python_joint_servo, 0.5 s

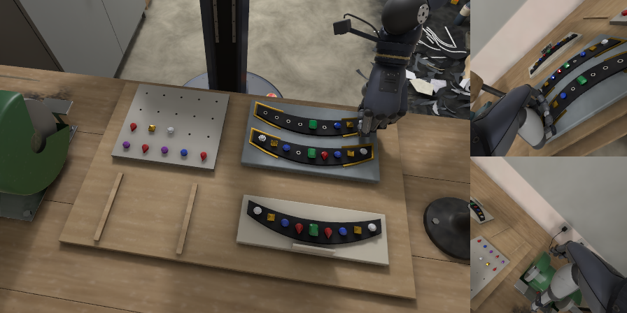R joints 121 65 -75 112 -89 100 -133, 450 -293 343, 0 0 -100, 100 0 0, 96, tips 15 -12 123, 21 106 124, 4 106 125, -13 107 122, -28 104 102. L joints 77 80 -89 127 52 -53 50, 474 295 26, 5 -1 -100, -98 18 -5, 1, tips 18 -35 105, 19 -58 107, 7 -45 63, -10 -43 56, -22 -42 51. Torso joints 575. Camera 863 32 585, -50 0 -87, 1 100 0
right.servo_j([2.112, 1.137, -1.305, 1.959, -1.547, 1.745, -2.323])
right.gripper.move(0.096)
right.move_thumb(0.015, -0.012, 0.123)
right.move_index(0.021, 0.106, 0.124)
right.move_middle(0.004, 0.106, 0.125)
right.move_ring(-0.013, 0.107, 0.122)
right.move_little(-0.028, 0.104, 0.102)
left.servo_j([1.347, 1.390, -1.546, 2.222, 0.907, -0.925, 0.870])
left.gripper.move(0.001)
left.move_thumb(0.018, -0.035, 0.105)
left.move_index(0.019, -0.058, 0.107)
left.move_middle(0.007, -0.045, 0.063)
left.move_ring(-0.010, -0.043, 0.056)
left.move_little(-0.022, -0.042, 0.051)
torso.move(0.575)

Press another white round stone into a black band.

right.servo_j([2.112, 1.133, -1.306, 1.955, -1.548, 1.747, -2.323])
left.servo_j([1.348, 1.389, -1.546, 2.219, 0.920, -0.932, 0.861])
left.gripper.move(0.000)
left.move_thumb(0.020, -0.053, 0.096)
left.move_index(0.022, -0.041, 0.097)
left.move_ring(-0.010, -0.043, 0.057)
left.move_little(-0.021, -0.041, 0.052)
